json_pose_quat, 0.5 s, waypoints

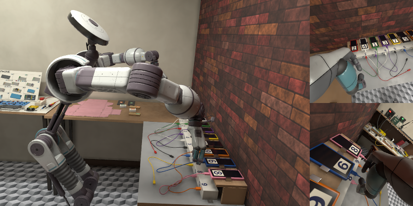R 703 -321 113, -5 6 -100, -1 -100 -6, 10, tips 24 37 133, 26 80 135, 9 55 93. L 520 368 315, -28 -38 -88, -93 -14 35, 3, tips 25 -41 133, 27 -74 135, 9 -55 93. Base. Camera 435 -1366 707, 4 96 -28, 100 -3 6
{"right": {"position": [0.703, -0.321, 0.113], "rotation": [0.028, -0.999, 0.006, 0.024], "gripper": 0.010, "thumb": [0.024, 0.037, 0.133], "index": [0.026, 0.080, 0.135], "middle": [0.009, 0.055, 0.093]}, "left": {"position": [0.520, 0.368, 0.315], "rotation": [0.244, 0.754, -0.610, 0.013], "gripper": 0.003, "thumb": [0.025, -0.041, 0.133], "index": [0.027, -0.074, 0.135], "middle": [0.009, -0.055, 0.093]}, "base": [0.000, 0.000, 0.000]}

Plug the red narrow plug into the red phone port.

{"right": {"position": [0.601, -0.367, 0.220], "rotation": [0.101, -0.977, -0.180, 0.047], "thumb": [0.024, 0.036, 0.134]}, "left": {"position": [0.575, 0.227, 0.205], "rotation": [0.130, 0.793, -0.595, 0.010], "thumb": [0.025, -0.042, 0.133], "index": [0.026, -0.075, 0.136]}}
